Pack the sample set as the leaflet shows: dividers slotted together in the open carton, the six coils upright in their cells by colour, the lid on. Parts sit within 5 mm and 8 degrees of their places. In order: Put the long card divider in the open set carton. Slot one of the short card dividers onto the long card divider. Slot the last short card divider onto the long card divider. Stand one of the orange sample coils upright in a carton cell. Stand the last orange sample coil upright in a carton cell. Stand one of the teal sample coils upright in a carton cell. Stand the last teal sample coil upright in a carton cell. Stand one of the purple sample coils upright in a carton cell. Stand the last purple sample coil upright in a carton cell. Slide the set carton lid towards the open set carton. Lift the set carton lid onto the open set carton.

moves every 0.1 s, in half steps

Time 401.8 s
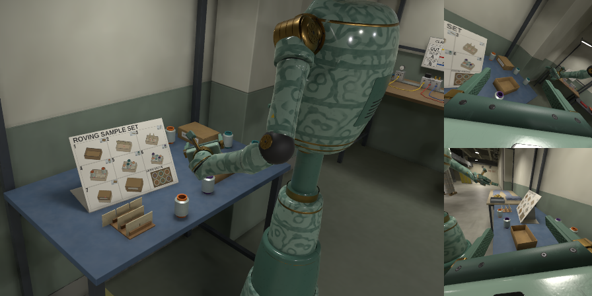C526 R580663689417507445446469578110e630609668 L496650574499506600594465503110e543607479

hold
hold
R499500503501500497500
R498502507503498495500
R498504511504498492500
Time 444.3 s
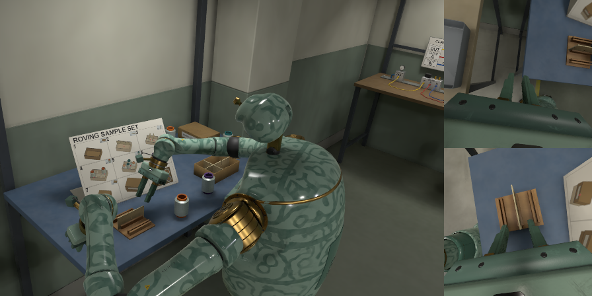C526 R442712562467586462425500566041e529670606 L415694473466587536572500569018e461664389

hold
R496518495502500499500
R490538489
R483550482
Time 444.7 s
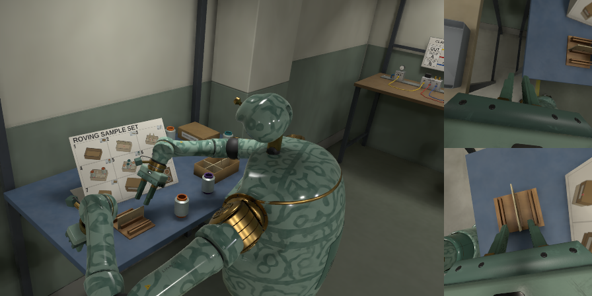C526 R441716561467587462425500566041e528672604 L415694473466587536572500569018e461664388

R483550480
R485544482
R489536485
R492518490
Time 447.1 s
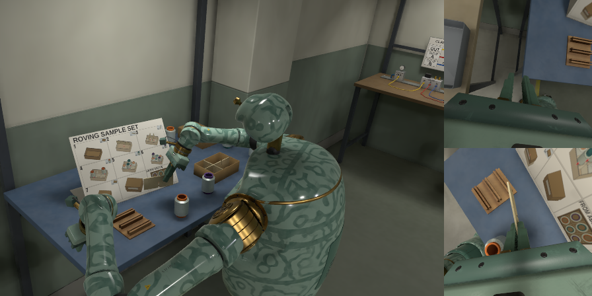C526 R461705588456588481461500592003e554666619 L415694473466587536572499569018e461664388

R571500590501536497500
R570500588501536496500
R570500588499536496500
R571500590499536498500
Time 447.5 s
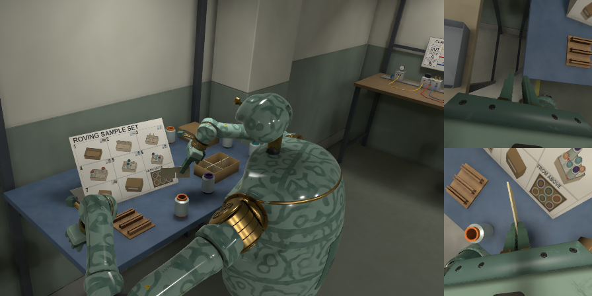C526 R477705607455589494488501599003e573661622 L415695473466587536572499569018e461664388

R570500588501536497500
R570500588501536497500
R570502588501536497500
R572504587501536496500
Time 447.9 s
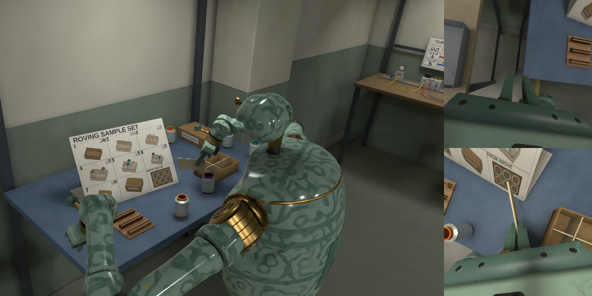C526 R492705626456590506514500599003e588653622 L415694473466587536572499569018e461664388

R572504587499536496500
R571504586499536498500
R572504587499536498500
R572506587501536497500
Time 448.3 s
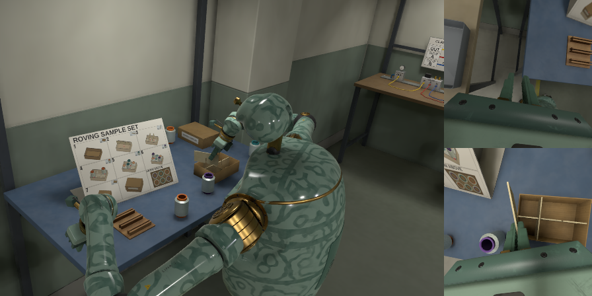C526 R507706645461591516540501592003e598644620 L415694473466587536572500569018e461664388

R571506586501534497500
R567506579499532498500
R555506564499528498500
R539504546499520498500
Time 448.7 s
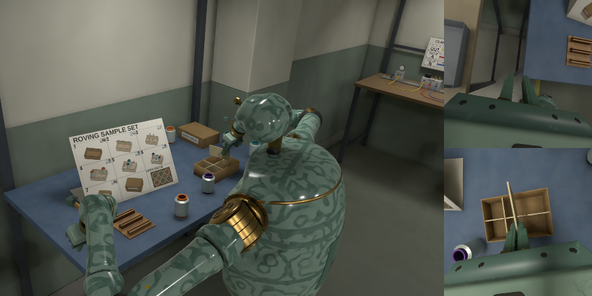C526 R521708662467591524560501580003e603640618 L415694474466587536572500569018e461664388

R521500525
hold
hold
hold
R500500500
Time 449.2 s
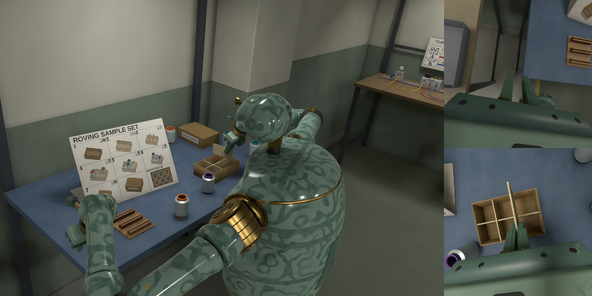C526 R524708665469591526564500577003e603639618 L415694473466587536572500569018e461664388

hold
R500504500500502500500
R497508499
R497512499
R498512501501500497500
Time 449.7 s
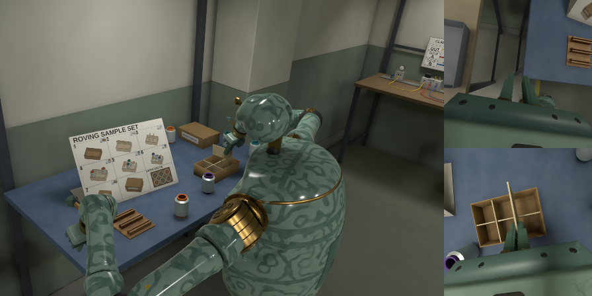C526 R523709665469591526564500577003e602640618 L415694473466587536572500569018e461664388

R498512501
R500512500
R500510500
R500508500
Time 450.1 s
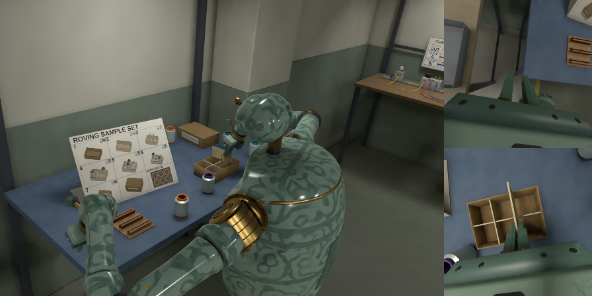C526 R523712665470592526564499577003e601641618 L415694474466587536572500569018e461664388

R500508500
R499506503
R499506503
R498506501
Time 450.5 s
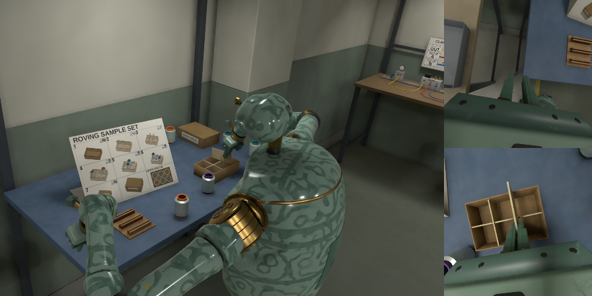C526 R523714665470592526564499577003e601642619 L415694473466587536572500569018e461664388

R498508501
R500512500501500502500
R502518499503500503500
R502522499506500506500
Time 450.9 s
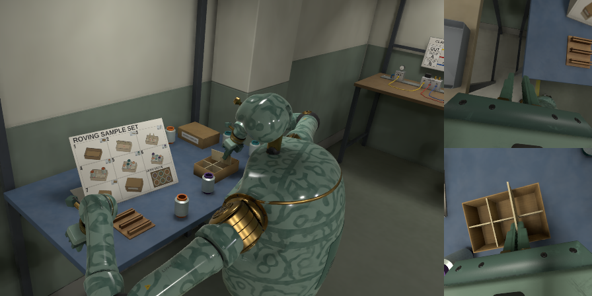C526 R523717665469591527564499577003e601643619 L415694474466587536572500569018e461664388

R501522497507500508500
R503518497504500507500
R504516499504500505500
R504514501503500503500
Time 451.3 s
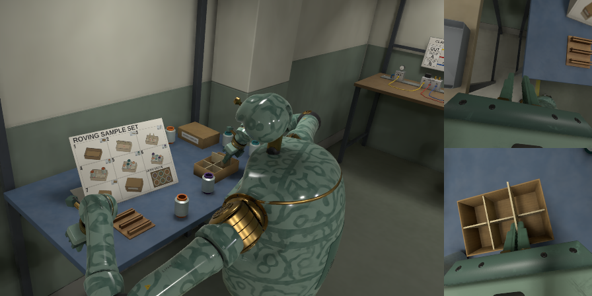C526 R523721665464588531564499577003e601642618 L415694473466587536572500569018e461664388

R502514499503500503500
R499514496501500504500
R499518496
R502520499
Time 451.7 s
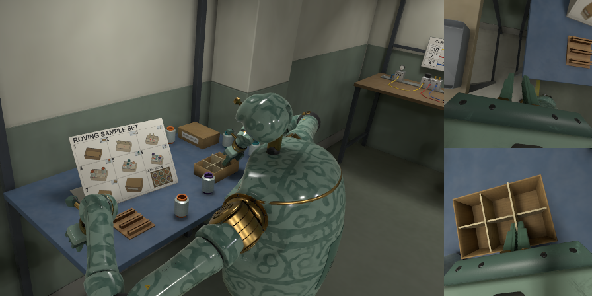C526 R523724665463587532564500577003e601643618 L415694473466587536572500569018e461664388

R501516502
R501512502
hold
hold
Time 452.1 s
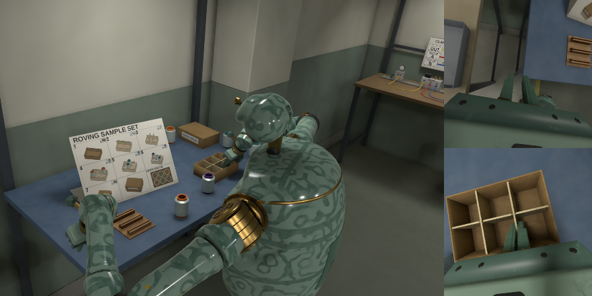C526 R523727665462587532564500577003e600645619 L415694473466587536572500569018e461664388

hold
R502502499500500500522
hold
hold
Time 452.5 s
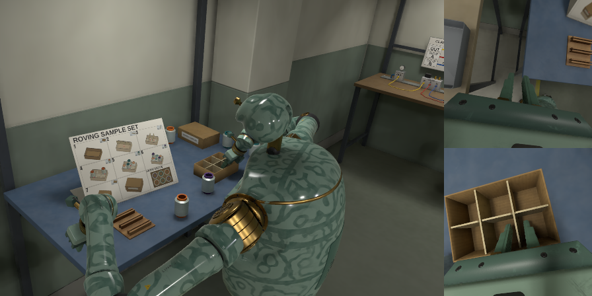C526 R523728665462587532564500577025e601645619 L415694474466587536572500569018e461664388

hold
R499494498
R499476498
R500452500
